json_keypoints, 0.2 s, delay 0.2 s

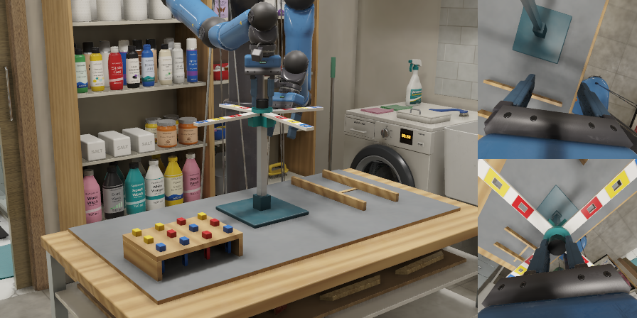R 615 170 327, 0 -1 -100, 17 -99 1, 33. L 422 196 197, 36 -16 -92, -60 -80 -9, 84. Base. Camera 2285 416 612, -95 -18 -26, -18 98 0
{"right": {"points": [614.7, 170.4, 446.8, 610.2, 195.6, 326.6, 619.0, 143.6, 327.0]}, "left": {"points": [379.0, 215.8, 307.2, 390.7, 154.8, 192.0, 453.0, 238.0, 201.6]}, "base": [0.0, 0.0, 0.000]}

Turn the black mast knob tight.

{"right": {"points": [614.6, 170.0, 446.3, 627.9, 184.4, 326.2, 600.9, 154.1, 326.5]}, "left": {"points": [379.0, 215.7, 307.2, 390.7, 154.7, 192.0, 453.0, 237.9, 201.6]}, "base": [-0.1, 0.0, 0.000]}
